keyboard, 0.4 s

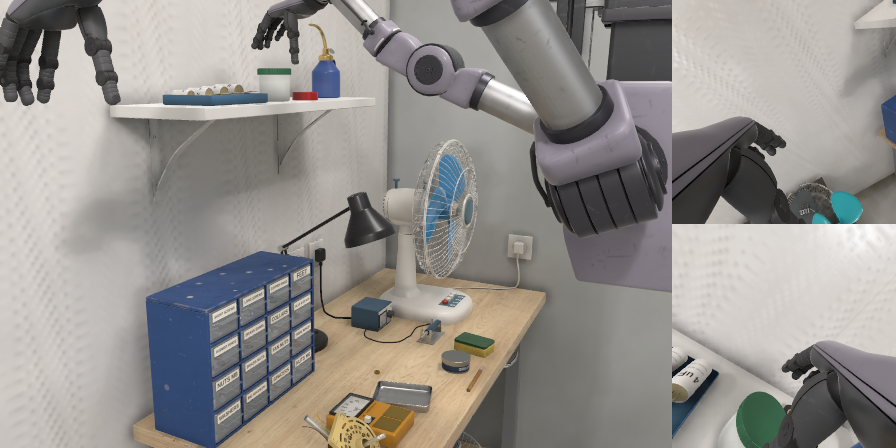R -134 -62 1453, -24 95 19, -75 -30 58, 96, tips 15 -12 123, 26 105 125, 5 106 125, -16 106 122, -40 102 103. L -297 15 716, 0 100 0, 91 0 -42, 96, tips 15 12 123, 26 -105 124, 5 -106 125, -16 -106 122, -40 -102 103. Base. Camera 729, 0 23 97, 100 0 0

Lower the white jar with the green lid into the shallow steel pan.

R> a6 f42 w7 x21 thumb 0 14 1 index -1 -14 1 middle 0 -15 0 ring 1 -14 0 little 3 -10 5
